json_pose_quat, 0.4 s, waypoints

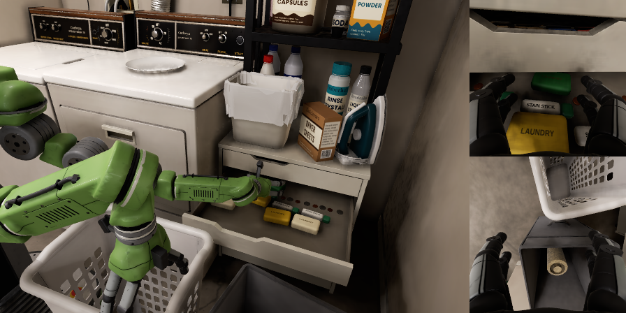R 662 -51 773, 0 0 -100, 17 99 0, 126, tips 18 -74 147, 18 74 147, -18 74 147, -18 -74 147. L 701 611 589, 9 89 -44, 100 -8 4, 106, tips 19 61 147, 18 -61 146, -18 -61 147, -18 61 147. Camera 912 -305 1249, -31 81 -51, 93 37 3
{"right": {"position": [0.662, -0.051, 0.773], "rotation": [0.002, -0.086, -0.996, -0.001], "gripper": 0.126, "thumb": [0.018, -0.074, 0.147], "index": [0.018, 0.074, 0.147], "middle": [-0.018, 0.074, 0.147], "ring": [-0.018, -0.074, 0.147]}, "left": {"position": [0.701, 0.611, 0.589], "rotation": [0.346, -0.617, -0.583, -0.400], "gripper": 0.106, "thumb": [0.019, 0.061, 0.147], "index": [0.018, -0.061, 0.146], "middle": [-0.018, -0.061, 0.147], "ring": [-0.018, 0.061, 0.147]}}

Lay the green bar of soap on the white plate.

{"right": {"position": [0.662, -0.051, 0.774]}, "left": {"position": [0.710, 0.649, 0.570], "rotation": [0.320, -0.631, -0.561, -0.430], "thumb": [0.019, 0.062, 0.146]}}
